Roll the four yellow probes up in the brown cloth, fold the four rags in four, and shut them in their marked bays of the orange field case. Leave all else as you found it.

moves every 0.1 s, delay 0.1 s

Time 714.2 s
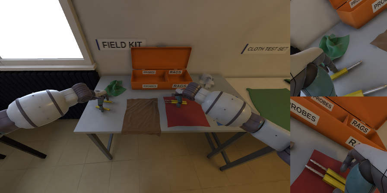C545 R562654388500600500510500600028t524525633i525592635m509554593e638598275 L422651381500600500491500400060t522497654i522387655m508446591e345579267 E500545

Lt500494500i500506500
Lt500502500i500499500m500500501
Li500497499
Lt500501500i500498500
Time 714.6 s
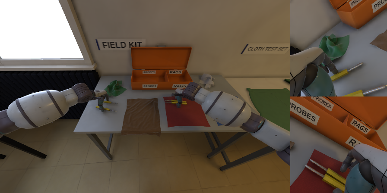C545 R562654388500600500510500600028t524525633i525592635m509554593e638598275 L422651381500600500491500400056t521494654i521389655m508446590e345579267 E500545

Lt500494500i500504500m500500499
Lt500499500i500502500m500500501
Lt500498500i500503500m500500501
Lt500498500m500500501
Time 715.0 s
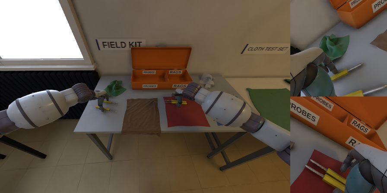C545 R562654388500600500510500600028t524525633i525592635m509554593e638598275 L422651381500600500491500400056t521494654i521389655m508446593e345579267 E500545

L500499500t500502500i500499500
Lt500502500
Lt500498500i500503500m500500499
Lt501493500i501507500m500501496
hold
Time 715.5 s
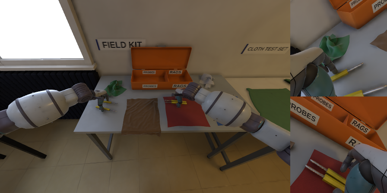C545 R562654388500600500510500600028t524525633i525592635m509554593e638598275 L422651381500600500491500400056t521494654i521390655m508446593e345578267 E500545

Lt500501500i500499500m500500501
L500501500499500500500t499501500i499498500m500499503
Lt499499500i499501500
Lt500498500i500503500
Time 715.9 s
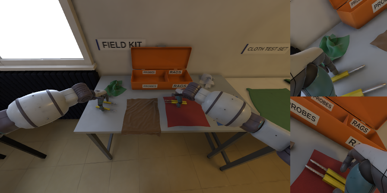C545 R562654388500600500510500600028t524525633i525592635m509554593e638598275 L422651381500600500491500400051t522491654i522393655m508446592e345578267 E500545

Lt501495500i501507500m500500496
Lt501494500i501507500
Lt500494500i500506500m500500496
Lt500502500i500497500m500500504
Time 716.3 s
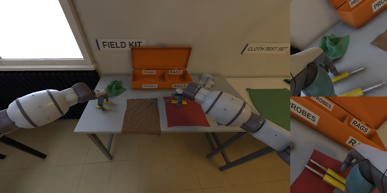C545 R562654388500600500510500600028t524525633i525592635m509554593e638598275 L422651381500600500491500400042t522485654i522400655m508445589e345578267 E500545

Li499494500
Lt500503498i500498496
Lt500499498i500500499
L500500500t500495499i501505500m500500497
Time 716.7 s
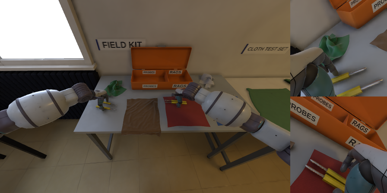C545 R562654388500600500510500600028t524525633i525592635m509554593e638598275 L422651381500600500491500400046t522487653i521397654m508446593e345578267 E500545

Lt500494500i500506501m500501496
Lt500502499i500501496m500500501
Lt500500493i500500492
Lt500501499i500497500m500500502
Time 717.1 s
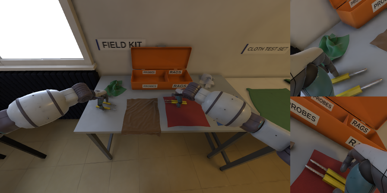C545 R562654388500600500510500600028t524525633i525592635m509554593e638598275 L422651381500600500491499400038t522483652i522402653m508446591e345578267 E500545

Lt499503501i499497501
Lt500501499i500500497
Lt500499499i500501499
L500501500t500497502i501504499m500500498
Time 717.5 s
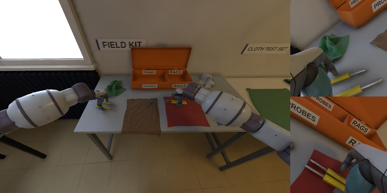C545 R562654388500600500510500600028t524525633i525592635m509554593e638598275 L422651381500600499491499400041t522485649i522401648m508446593e345578267 E500545

L500502500501501499500t500500499i501501498m500499500
Lt501497491i501503492m500500501
L500502500t501498492i501502492
Lt501497491i501502494
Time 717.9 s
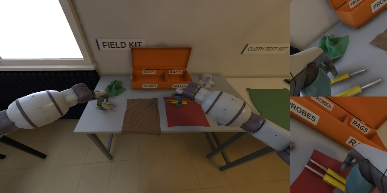C545 R562654388500600500510500600028t524525633i525592635m509554593e638598275 L422652381501600500490500400037t522482647i523403645m508446592e345579267 E500545

Lt500499500i500501500
Lt500496499i500504499m500500497
Lt500500499i500500499m500499500
Lt500498498i500501499m500500499
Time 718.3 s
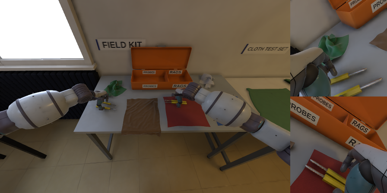C545 R562654388500600500510500600028t524525633i525592635m509554593e638598275 L422652381501600500490500400033t523479642i523406640m508446592e345579267 E500545

Lt500502499i500498500
L500502500t501498494i501501497m500500501
L500504500t500499499i500501499m500500501
L500506500500499501500t500501499i500499499
L499506499t500501500i500502498
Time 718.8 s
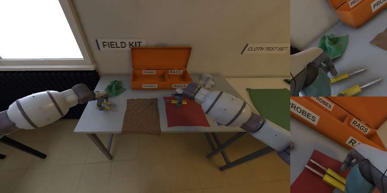C545 R562654388500600500510500600028t524525633i525592635m509554593e638598275 L422653381501600500491500400030t524477636i524407637m508446592e345579267 E500545

L500505499t500498499i500502499
Lt501495499i501504499m500500496
Lt501495498
Li500502499m500500496
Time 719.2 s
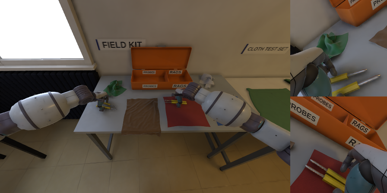C545 R562654388500600500510500600028t524525633i525592635m509554593e638598275 L422655381500600500491500400028t523476637i524409636m508446592e345580267 E500545

Lt500501497i500499499m500500504
Li500498499
hold
hold
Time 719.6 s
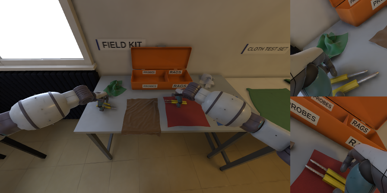C545 R562654388500600500510500600028t524525633i525592635m509554593e638598275 L422655381500600500491500400027t524475633i525409635m508446593e345580267 E500545

L500501500
L500502500499500500500
L500503500
L500503501
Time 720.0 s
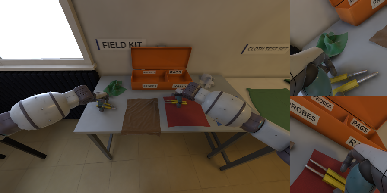C545 R562654388500600500510500600028t524525633i525592635m509554593e638598275 L422655381500600500491500400027t524475633i525409635m508446593e346580267 E500545

L500503500
L500503500
L499503500
L499503501
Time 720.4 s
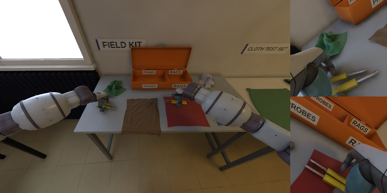C545 R562654388500600500510500600028t524525633i525592635m509554593e638598275 L422656381500600499491499400027t524475633i525409635m508446593e346581267 E500545

L500500500
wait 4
Li499500501
hold
R500501500
R500502500
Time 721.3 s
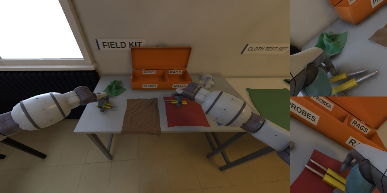C545 R562654388500600500510500600028t524525633i525592635m509554593e638598275 L422656381500600500491500400027t524475633i525409635m508446593e346581267 E500545

R500503500
R500503500
R500504500
R500504500 Li499499500
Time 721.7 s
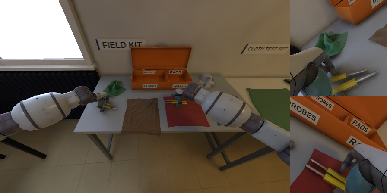C545 R562655388500600500510500600028t524525633i525592635m509554593e638598275 L422656381500600500491500400027t524475633i525409635m508446593e346581267 E500545

R500503500
R500503500
R499503500
R499503500
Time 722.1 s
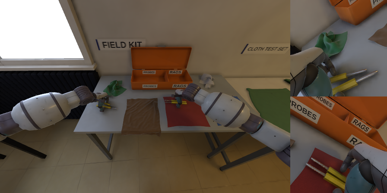C545 R562656388500600501510499600028t524525633i525592635m509554593e638599275 L422656381500600500491500400027t524475633i525409635m508446593e346581267 E500545

R500500500
hold
Ri499500501
L500500500
Ri500500501
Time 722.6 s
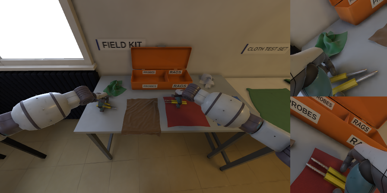C545 R562656388500600501510499600028t524525633i525592635m509554593e638599275 L422656381500600500491500400027t524475633i525409635m508446593e346581267 E500545

hold
R500500500499500500500 Li500499500
R500499500 L500500501
R500499500499499500500
hold
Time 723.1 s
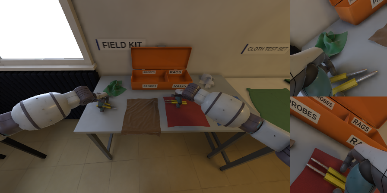C545 R562655388500600500510500600028t524525633i525592635m509554593e638598275 L422656381500600500491500400028t524475633i525408635m508446593e346581267 E500545

Li500501500
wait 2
Rt500503500i500498499 Lt500497500i500503500
Rt500505500i500496499 Lt500495500i500505500
Ri500495500
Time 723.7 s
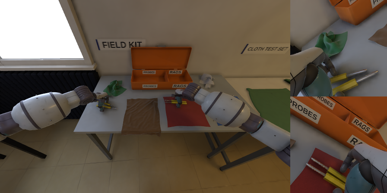C545 R562655388500600499509501600026t524526633i525591635m509554593e638598275 L422656381500600500491499400025t524474633i525410635m508446593e346581267 E500545

Rt500504500i500495500 Lt500496500i501505500
Ri501495500 Li501505500
Rt500502500i501495500 Lt500498500i501505500
Rt500502500i501495500 Lt500498500i500505500
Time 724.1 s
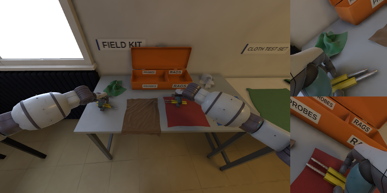C545 R562655388500600499509501600018t524531633i526584635m509554593e638598275 L422656381500600500491500400017t524469633i526417635m508446593e346581267 E500545

Rt500503500i500495500 Lt500497500i500505500
Rt500503500i500495500 Lt500501500i500501500
Rt500500499i500499499m500500499 Lt500499499i500501499m500500498
Rt500501499i500498499m500500496 Lt500497499i500503498m500501496
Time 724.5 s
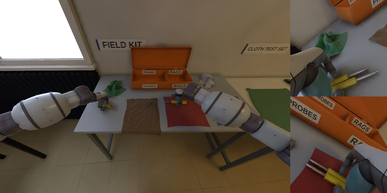C545 R562655388500600499509501600014t524533634i526580636m509554593e638598275 L422656381500600500491500400015t524468633i526420636m508446593e346581267 E500545

hold
Rt500503499i500497499m500500496 Lt500496499i500504499m500500496
Rt500503499m500500496 Li501505499m500500496
Ri501496499m500500496 Li500504499m500500496
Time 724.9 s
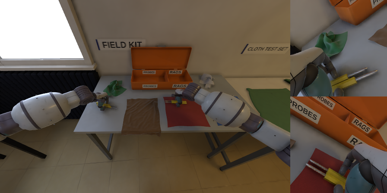C545 R562655388500600500509501600013t524534633i526580635m509555588e638598275 L422656381500600500491500400013t524466633i526420635m509446588e346581267 E500545

Rm500500496 Lt500498499i501504499m500500496
Rm500500496 Lm500500496
Lm500499497
hold
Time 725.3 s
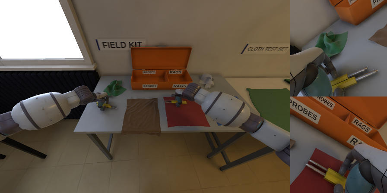C545 R562655388500600500509501600012t524535633i526580635m509555583e638598275 L422656381500600500491500400012t524466633i526420635m509446583e346581267 E500545

hold
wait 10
Rt500501500
hold
hold
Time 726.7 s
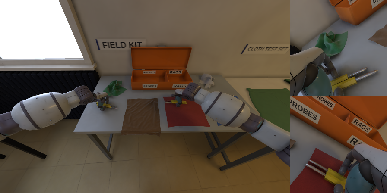C545 R562655388500600500509501600012t524534633i526580635m509555582e638598275 L422656381500600500491500400012t524466633i526420635m509445582e346581267 E500545

hold
Rt500502499
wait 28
R500500500 L500500501m500500501
R500499500m500500501 L500499500
R500497500 L500497500m500500502
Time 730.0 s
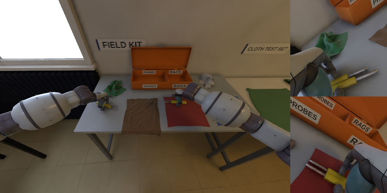C545 R562655388500600499509501600012t524534633i526580635m509555582e638598275 L422656381500600500491500400012t524466633i526420635m509445583e346581267 E500545

R500495500m500500501 L500495500
R500493500t500503499i500495498m500500501 L500493500
R500491501 L500492500501500500500t500497499i500505498m500500499
R500491501t501504499i501495498m500500499 L500491500t501496499i501506498m500500498
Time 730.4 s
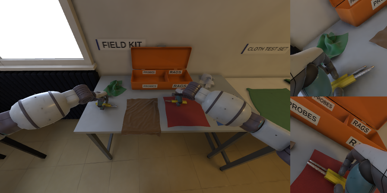C545 R562653388500600499509501600011t524535633i526578635m509555584e638598275 L422654381500600500491500400011t524465633i526421635m509445584e346580267 E500545

R500491500500501500500t500505499i501494498m500501497 L500492500m500500497
R500492500 L500491500t500495499i501507497m500499497
R500492500t500505498m500501497 L501492500
R500493500i501494497 L501492500m500499498
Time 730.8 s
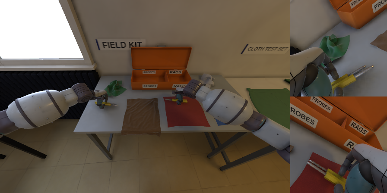C545 R562649388500600500510500600011t524535633i526578636m509556581e638597276 L422650381500600501491500400011t525465633i526422636m509445580e345579267 E500545

R500494500m500500498 L500494500
R500496500 L499496500
R500497500i501493497 L500497500
R500498500
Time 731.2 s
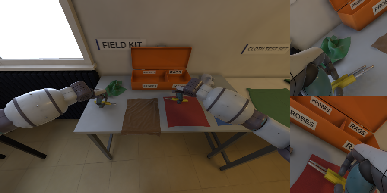C545 R562647388500600500510500600011t525535633i526578636m509556579e639596276 L422648381500600500491500400011t525465633i526422636m509444579e345578267 E500545

hold
hold
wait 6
R497499498 L500499499
R493499496 L500499498
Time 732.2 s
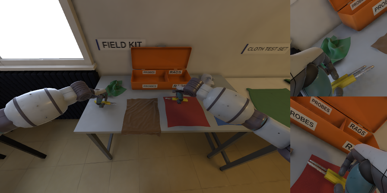C545 R562647388500600500510501600011t525536633i526578636m509556579e639596276 L422648381500600500491500400011t525465633i526422636m509444579e345578267 E500545

R488498494500499499500 L501499497
R484497491 L501499495
R479495489501499500500t500504499 L502498494500499500500
R476495487e495502505 L502498494
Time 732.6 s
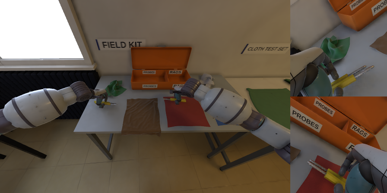C545 R557646385501600500509500600011t525536633i526578636m509556579e637597277 L422647379500600500491500400011t525465633i526422636m509444579e344578266 E500545

R474495486500499500500 L502498493
R474495486 L502498493500499499500
R474496486500498500500 L502499493
R475497486 L502499493500499500500
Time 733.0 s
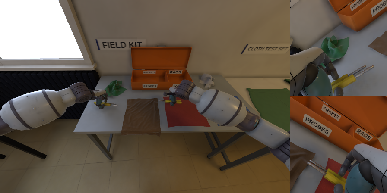C545 R546644380500600500508499600011t525535633i526578636m509556579e635598279 L423646377501600501493501400011t525465633i526422636m509444579e343577265 E500545

R475499485 L503498493
R475501485 L503498493
R476501485499499500500 L503498493499499500500
R475501484e489506507 L502498493
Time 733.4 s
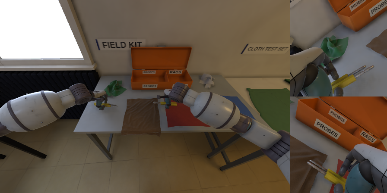C545 R536644374500600501507499600011t525535633i526578636m509556579e631602281 L424646374500600501494501400011t525465633i526422636m509444579e343577264 E500545

R475501484e489506507 L503497494500499500500
R475501485500499500500e488507506 L502498493
R475502484e487509506 L502498493500499500500
R476501485 L502498493
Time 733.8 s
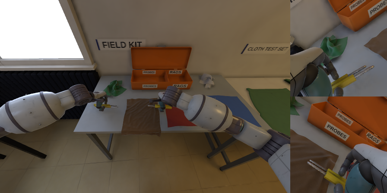C545 R526644368500600500505500600011t525535633i526578636m509556579e626605283 L425645371500600500495500400011t525465633i526422636m509444579e342577263 E500545

R476502485 L503498493500499500500
R476501485500499500500 L502498494500499500500
R475502484 L502498493
R475501484 L502498493
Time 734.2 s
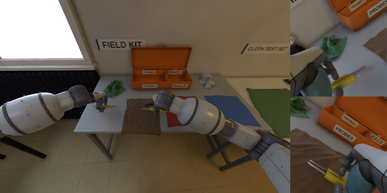C545 R516645361500600501504499600011t525535633i526578636m509556579e620609285 L426644368500600500497500400011t525465633i526422636m509444579e342577262 E500545

R475501484e483507507 L503498493500499500500e498496499
R475501485500499500500 L503499493
R475502485 L502498493500499500500
R476503484 L502499493499499500500
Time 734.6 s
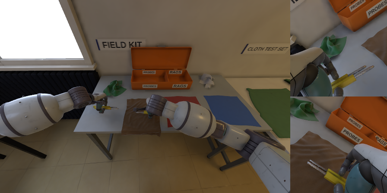C545 R506645355500600501504499600011t525535633i526578636m509556579e614613288 L427644366500600501498501400011t525465633i526422636m509444579e341576261 E500545

R476505484 L502498493
R477508485500499499500 L503498493500499500500t499495499
R482511488e486508503 L502498494
R487513492e491506501 L502498495
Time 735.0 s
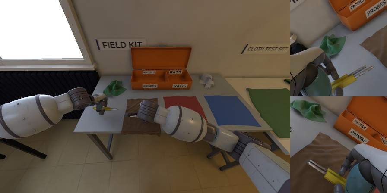C545 R497648349501600501503499600011t525535633i526578636m509556579e606618289 L428643363500600500499500400011t524465633i526422636m509444579e341575260 E500545

R492512495 L501499496t500495498
R495509497 L501499498
R498504498
R499501499i501493496
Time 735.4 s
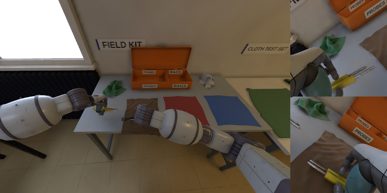C545 R494652347501600501503499600011t525535633i526578636m509556579e603620289 L429643361500600500499500400011t524465633i526422636m509444579e340575259 E500545

hold
L500500499
hold
hold
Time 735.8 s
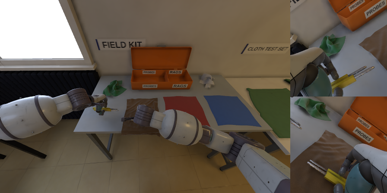C545 R494652347501600501503499600011t525535633i526578635m509556579e603620288 L429643361500600500499500400011t524465633i526422636m509444579e340575259 E500545

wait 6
Rt499504499
hold
hold
hold
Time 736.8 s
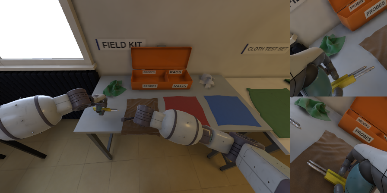C545 R494652347501600501503499600011t524535634i526578635m509556579e603620288 L429643361500600500499500400011t524465633i526422636m509444579e340575259 E500545

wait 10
Rt500505499
hold
hold
Rt500505498
hold
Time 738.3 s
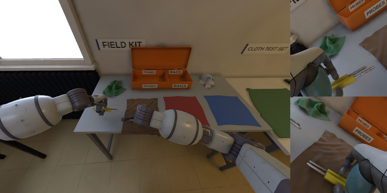C545 R494652347501600501503499600012t524535634i526578635m509556579e603620288 L429643361500600500499500400011t524465633i526422636m509444579e340575259 E500545

hold
hold
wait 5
R502501500499498501500
R503502500499497501500
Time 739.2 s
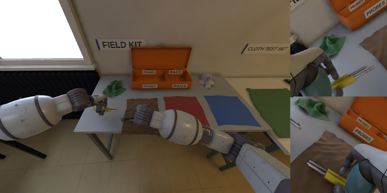C545 R493652347501600501503499600011t524535634i526578635m509556579e603620288 L429643361500600500499500400011t524465633i526422636m509444579e340575259 E500545

R503501500499497501500
hold
R500500500
Ri501493497 Li501507496
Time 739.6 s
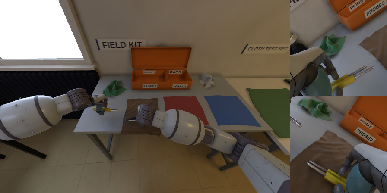C545 R494653347500600500499500600011t524535634i526578635m509556579e605619288 L429643361500600500499500400011t524465633i526422636m509444579e340575259 E500545

hold
hold
R500500500
R500501500
hold
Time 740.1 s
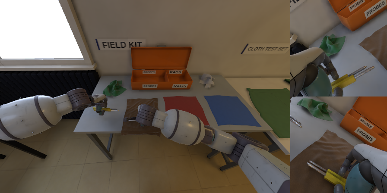C545 R494653347500600499499501600011t524535634i526578635m509556579e605619287 L429643361500600500499500400011t524465633i526422636m509444579e340575259 E500545

R500501500 Lt500496499
R500501500
hold
R500501500
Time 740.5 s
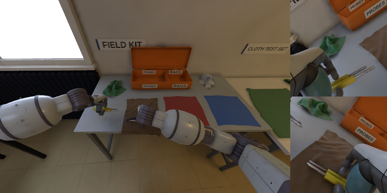C545 R494653347500600499499501600011t524535634i526578635m509556579e605619287 L429643361500600500499500400011t524465633i526422636m509444579e340575259 E500545

R500501500
R500501500
R500501500
R500501500
